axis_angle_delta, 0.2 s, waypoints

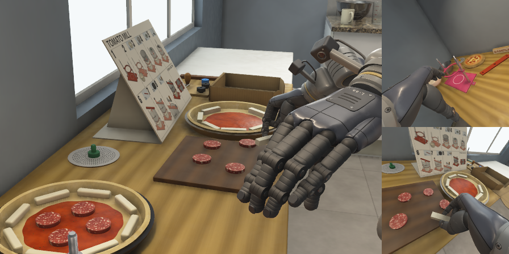R 473 -113 919, 27 29 -92, 73 -68 0, 4, tips 15 33 125, 16 60 126, 6 44 72, -9 40 64, -22 39 58. L 354 485 1085, 28 29 -91, -44 -81 -39, 96, tips 15 12 123, 21 -106 124, 4 -106 125, -13 -107 122, -28 -104 102. Base. Camera 304 924 1322, 31 -88 -35, -94 -34 2

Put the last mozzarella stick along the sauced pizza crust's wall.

right position: 2.0 -3.6 2.3; rotation: -0.01 -0.18 -0.98 3.6; gripper: 0.1; thumb: 0.0 0.4 -0.1; index: 0.0 -0.4 -0.1; middle: 0.0 0.0 0.0; ring: 0.0 0.0 0.0; little: 0.0 0.0 0.0
left position: 0.0 0.0 0.0; rotation: -0.29 -0.52 0.80 0.5
base: -0.1 -0.1 0.0
